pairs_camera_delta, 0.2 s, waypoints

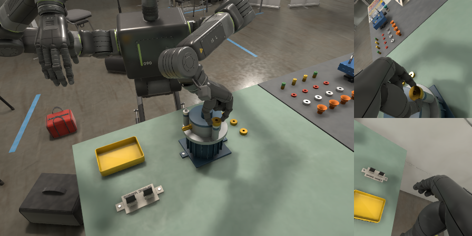R -285 -132 621, 5 76 65, 17 63 -75, 96, tips 15 -12 123, 21 106 124, 4 106 125, -13 107 122, -28 104 102. L 115 5 662, 5 76 64, -94 26 -24, 13, tips 14 -27 124, 15 -66 125, 7 -45 62, -10 -43 56, -22 -42 51. Base. Camera 1417, -5 -76 -65

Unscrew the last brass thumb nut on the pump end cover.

R: position x=+0 y=+0 z=+0 rotation rx=-0.1 ry=+0.0 rz=+0.0 thumb thumb_x=+0 thumb_y=+0 thumb_z=+0 | L: position x=-1 y=-1 z=+0 rotation rx=-0.4 ry=-6.8 rz=-5.9 grip=-13 thumb thumb_x=+4 thumb_y=-11 thumb_z=-3 index index_x=+2 index_y=+10 index_z=-3 middle middle_x=+0 middle_y=+0 middle_z=+1 ring ring_x=+0 ring_y=+0 ring_z=+0 little little_x=+0 little_y=+0 little_z=+0 | base forward=+0 left=+0 turn_left=+0.0
